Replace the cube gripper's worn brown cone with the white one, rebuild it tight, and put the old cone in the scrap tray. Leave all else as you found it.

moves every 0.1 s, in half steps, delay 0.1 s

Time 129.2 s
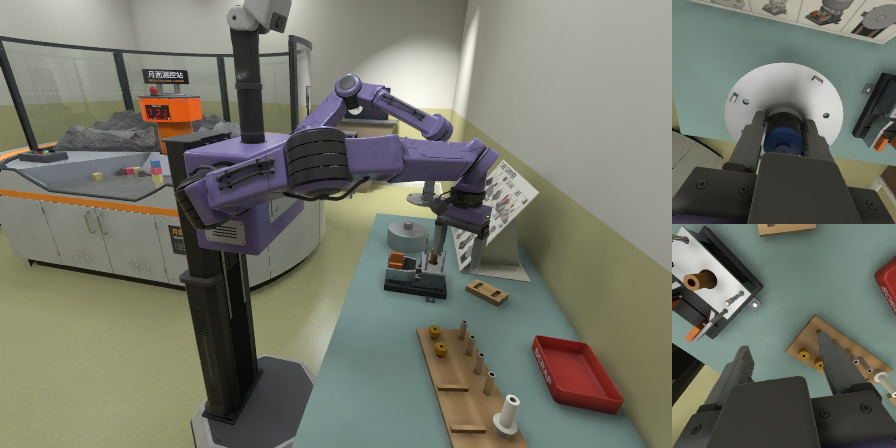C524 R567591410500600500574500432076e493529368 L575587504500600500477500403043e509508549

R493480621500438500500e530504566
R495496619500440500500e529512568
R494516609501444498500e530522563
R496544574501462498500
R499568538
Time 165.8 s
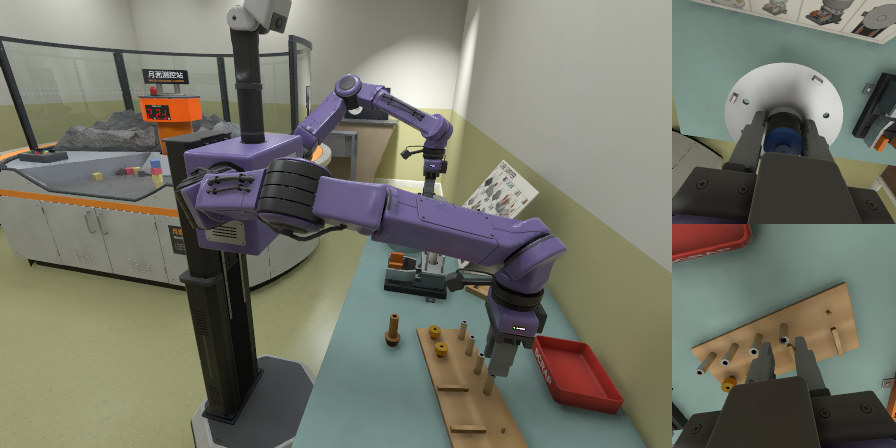C524 R569610351500600500477500403026e486538353 L575587504500600500477500403043e509508549

R499552502
R499552502
R499538502500500500500
hold
hold
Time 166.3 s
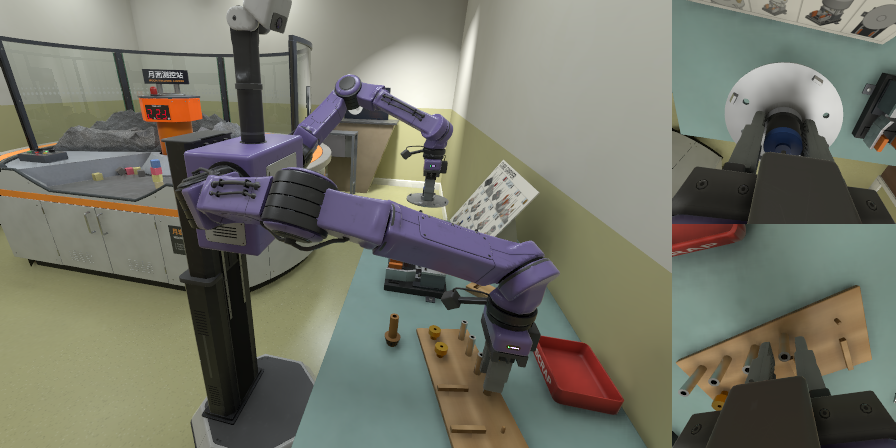C524 R569620351500600500478500403026e488541354 L575587504500600500477500403043e509508549

hold
R498500499500500500474
hold
hold
hold
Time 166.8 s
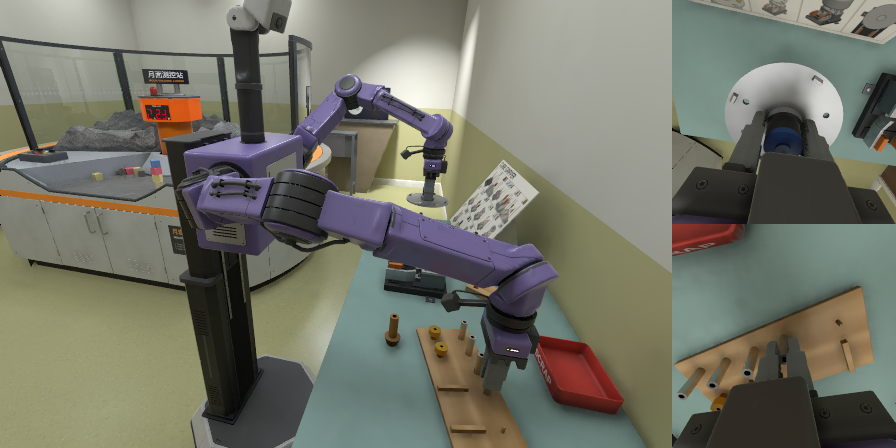C524 R569620351500600500477500403012e488542354 L575587504500600500477500403043e509508549

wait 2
R500466500
R500432500
R499406502e487466498
R497406508
R501424542
R504444580
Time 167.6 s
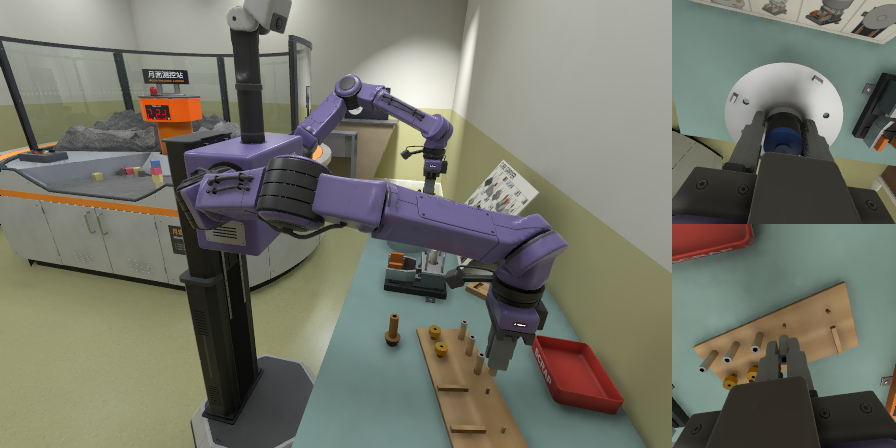C524 R569607351500600500478500403012e486536353 L575587504500600500477500403043e509508549

R504462609
R503468620e514470533
R502470622e517476536
R503470620
R503470618
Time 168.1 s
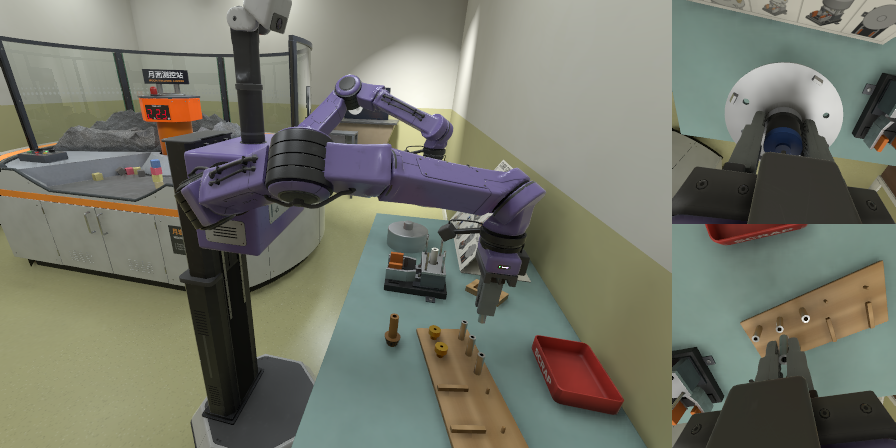C524 R570596376500600499477499403012e489527362 L575587504500600500477500403043e509508549

R505470619
R503470620e523482556
R503470620
R503470620
R505470619
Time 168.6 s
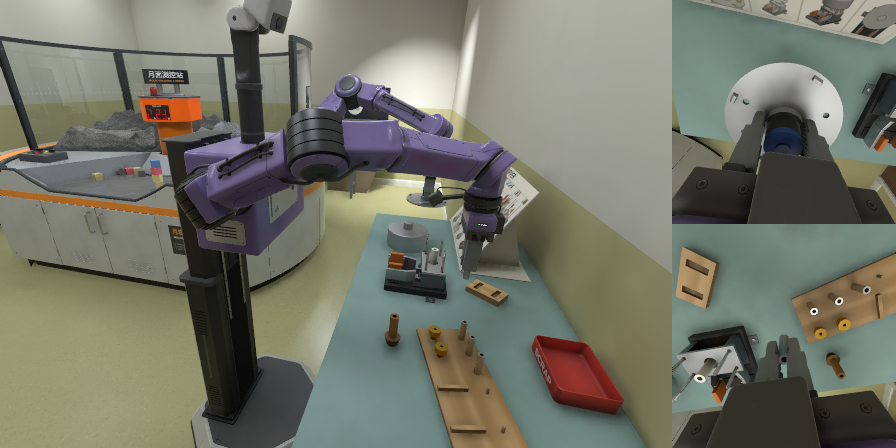C524 R571590401500600499477499403012e493523373 L575587504500600500477500403043e509508549

R505472619e521496572
R503478620
R503492620
R503506620
R503518620
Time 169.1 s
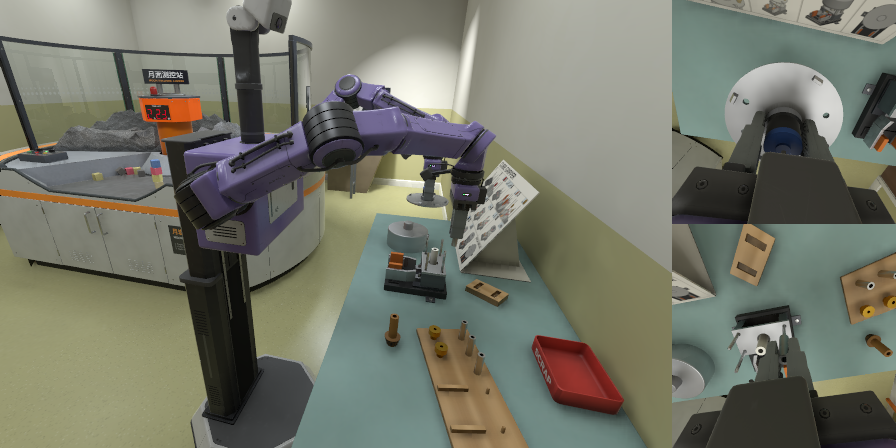C524 R573585428500600499477499403012e498522390 L575587504500600500477500403043e509508549

R502526612
R502520576e513530552
Re507518522
R501502506
hold
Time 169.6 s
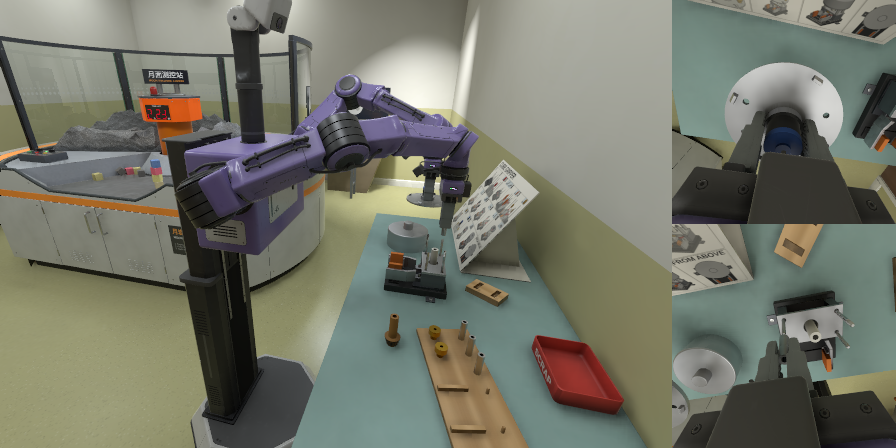C524 R574589449500600499477499403012e502528406 L575587504500600500477500403043e509508549

hold
R498508499
R500516500
R498524499
R498524499
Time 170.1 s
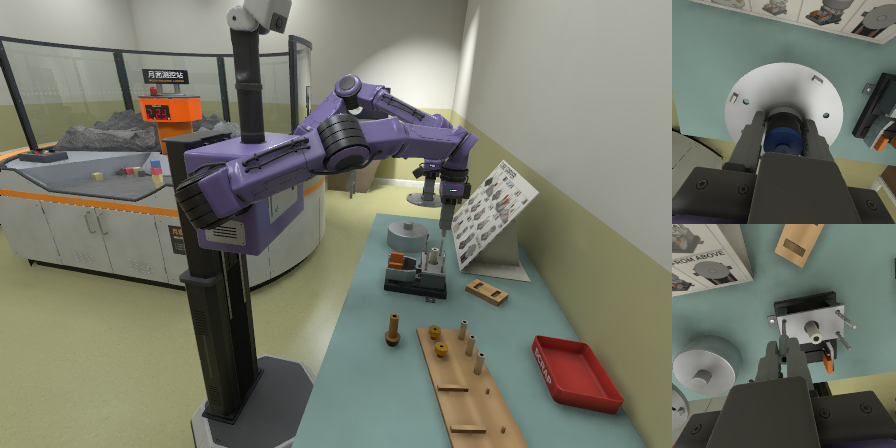C524 R574590449500600500477500403012e502529405 L575587504500600500477500403043e509508549

R498518499
hold
hold
hold
hold
